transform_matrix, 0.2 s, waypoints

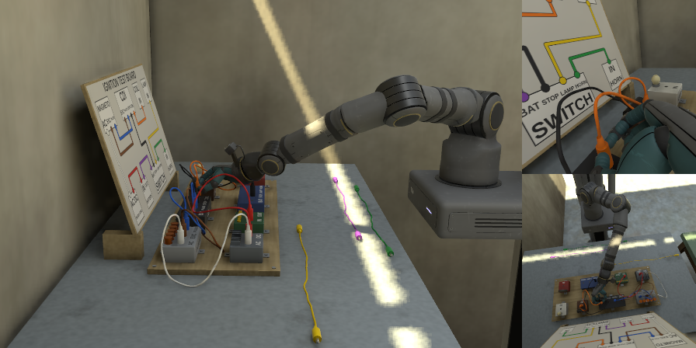R 701 -17 66, 79 20 -58, 26 -97 2, 3, tips 15 27 91, 16 48 92, 6 38 52. Base. Camera 536 1353 470, 1 -97 -26, -100 -1 1
matrix: 0.553 0.257 0.793 0.701 0.161 -0.966 0.201 -0.017 0.818 0.017 -0.575 0.066; gripper: 0.003; thumb: 0.015 0.027 0.091; index: 0.016 0.048 0.092; middle: 0.006 0.038 0.052
base: 0.000 0.000 0.000

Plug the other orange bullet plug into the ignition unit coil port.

matrix: 0.550 0.267 0.792 0.700 0.165 -0.964 0.211 -0.016 0.819 0.015 -0.574 0.060; gripper: 0.000; thumb: 0.016 0.048 0.077; index: 0.019 0.029 0.078; middle: 0.006 0.037 0.053
